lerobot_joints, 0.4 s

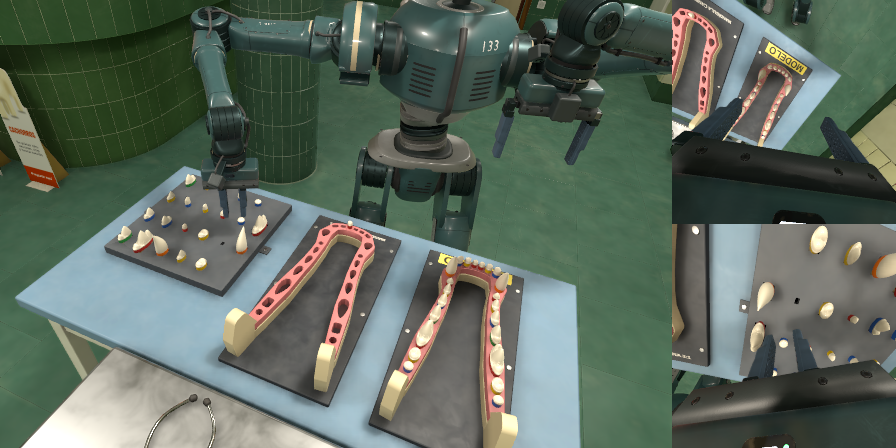R joints 38 92 -53 115 -95 75 12, 337 -442 65, 1 0 -100, 21 -98 0, 26. L joints 116 31 -90 98 -65 100 -110, 416 100 320, 0 0 -100, 0 100 0, 110. Torso joints 441. Base. Camera 1074 -199 677, -76 -2 -64, -8 99 6
{"right_j1.pos": 38.0, "right_j2.pos": 92.5, "right_j3.pos": -53.3, "right_j4.pos": 114.7, "right_j5.pos": -94.9, "right_j6.pos": 74.8, "right_j7.pos": 11.6, "right_grip.pos": 23, "left_j1.pos": 116.2, "left_j2.pos": 30.7, "left_j3.pos": -89.6, "left_j4.pos": 98.3, "left_j5.pos": -65.4, "left_j6.pos": 100.0, "left_j7.pos": -110.2, "left_grip.pos": 100, "t1.pos": 441.0, "forward.pos": 0.0, "left.pos": 0.0, "turn_left.pos": 0.0}

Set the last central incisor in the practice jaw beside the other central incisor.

{"right_j1.pos": 36.1, "right_j2.pos": 93.3, "right_j3.pos": -54.4, "right_j4.pos": 98.2, "right_j5.pos": -90.5, "right_j6.pos": 71.2, "right_j7.pos": 17.1, "right_grip.pos": 23, "left_j1.pos": 116.2, "left_j2.pos": 30.7, "left_j3.pos": -89.6, "left_j4.pos": 98.3, "left_j5.pos": -65.4, "left_j6.pos": 100.0, "left_j7.pos": -110.2, "left_grip.pos": 100, "t1.pos": 441.0, "forward.pos": -0.1, "left.pos": 0.0, "turn_left.pos": 0.0}
